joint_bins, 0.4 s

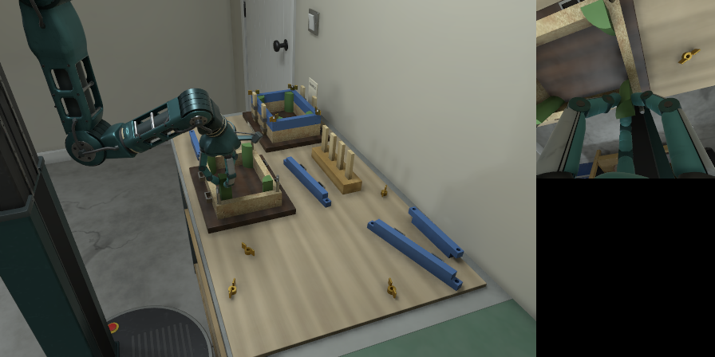R joints 21 -7 124 37 -95 125, 361 -38 135, 1 1 -100, -72 -69 -2, 17, tips 0 -17 151, 14 8 151, -15 9 151. Torso joints 836. Base. Camera 216 -878 709, 25 79 -56, 95 -31 -2

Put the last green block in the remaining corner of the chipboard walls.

128 127 125 128 131 126 28 128 128 128 128 127 128 128 127 128 128 128 128 128
